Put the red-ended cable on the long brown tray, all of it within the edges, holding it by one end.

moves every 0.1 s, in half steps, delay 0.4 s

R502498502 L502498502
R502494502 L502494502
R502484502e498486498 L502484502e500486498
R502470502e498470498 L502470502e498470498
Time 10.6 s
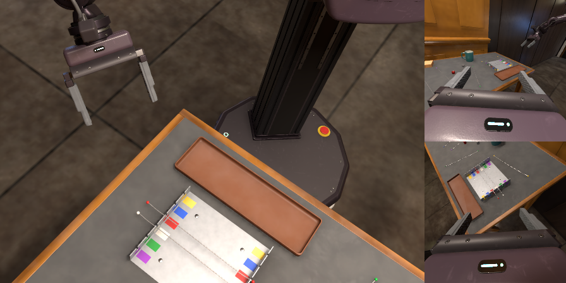C559 R479669362536573442409512460110e489592468 L638660329403507475475499597110e724649424

R500456502e498460500 L502458502e498460498
R500448502e500456500 L501450504e500456498
R502450502e502456500 L499450504e500456498
R504454503e500458500 L502454502e500458498
R502456502e500458498 L502458502e498460498
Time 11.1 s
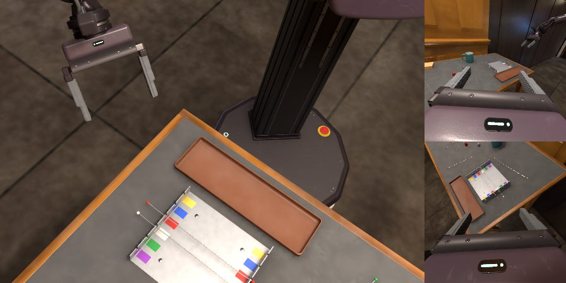C559 R479665362536573442409512460110e489588468 L638655329403507475475499597110e724645424

R500460502e498460498 L502460502e498460498
R500460502e498460498 L500460502e498460498
R502456502e500460500 L500458502e500460498
R502460502e500462500 L502460502e500462498
R502464502e498464498 L504464503e498464500
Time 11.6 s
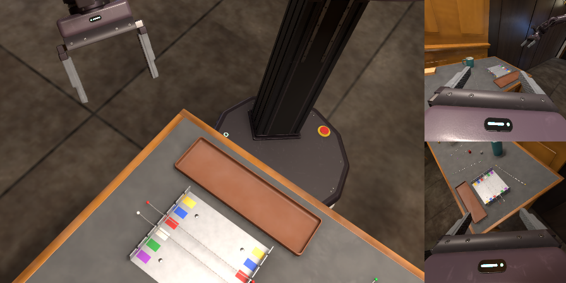C559 R479652362536573442409512460110e489576469 L638642329403507475475499597110e724633424

R502468502e496464497 L502468502e498464500
R502478502e496472497 L499480504e498472500
hold
L502498502
hold
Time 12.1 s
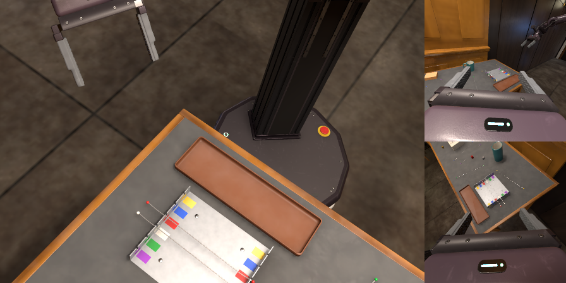C559 R479641362536573442409512460110e489565469 L638631329403507475475499597110e724622424

hold
hold
R509512497501498506460
R516528488504494513460
R526548478507488519460
R532564469510486526500
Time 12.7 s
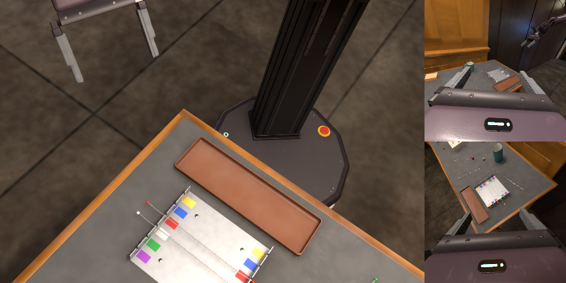C559 R479640362536573442409512460110e489562468 L638630329403507475475499597110e724619424

R536572465512484528460
R538574466513484531460
R536572467513484533460e465528419
R534570469511484532460e469538418
R529568470511484532469
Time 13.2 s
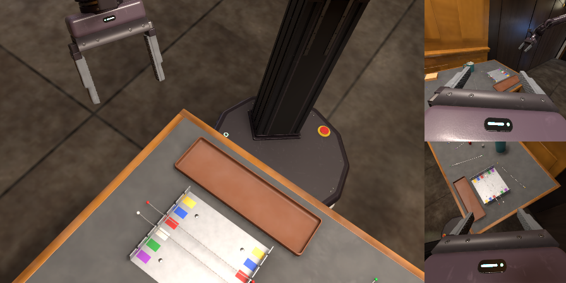C559 R484650357529581449412502453091e484561460 L638630329403507475475499597110e724619424

R527564472511484532500
R523562473511484530500
R516562474511484530500
R514572474512486528500
R512578474510488524500
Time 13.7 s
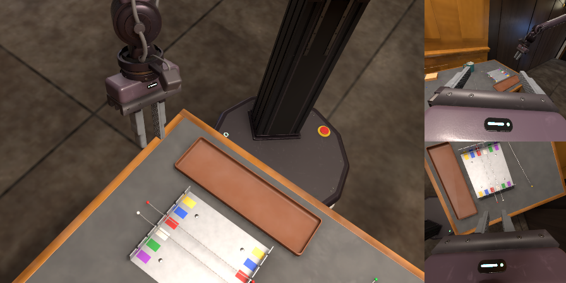C559 R494673346508593464425481437017e474572433 L638630329403507475475499597110e724619424

R506562479507490519500
R498538489504494513500
R498516498501498506500
hold
hold
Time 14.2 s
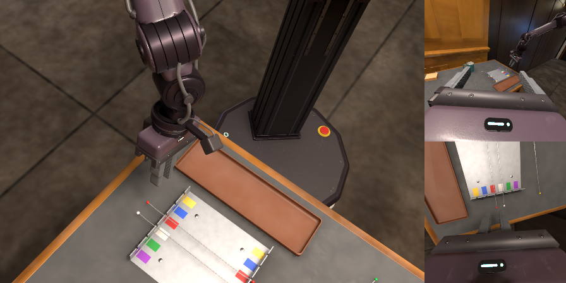C559 R497691339489596473439472426017e474585414 L638630329403507475475499597110e724619424

hold
hold
hold
R500496502
hold
